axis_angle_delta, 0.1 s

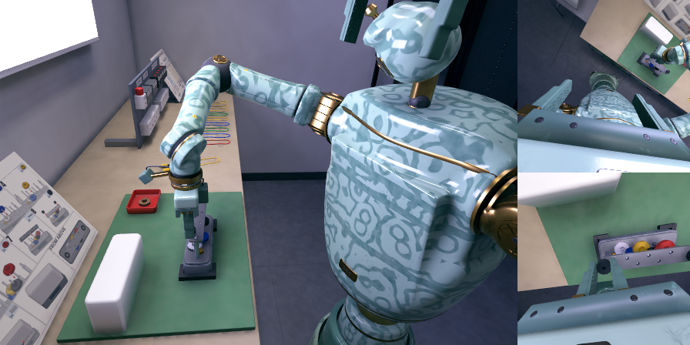R 460 -206 151, 1 0 -100, -28 -96 0, 23. L 297 107 594, 17 0 -99, 0 -100 0, 110. Base. Camera 594 389 631, -40 -78 -48, -90 44 4

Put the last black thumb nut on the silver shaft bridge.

right position: -0.1 -0.2 -0.2; rotation: 0.00 0.01 1.00 2.0; gripper: 1.4
left position: 0.0 0.0 0.0
base: 0.0 0.0 0.0
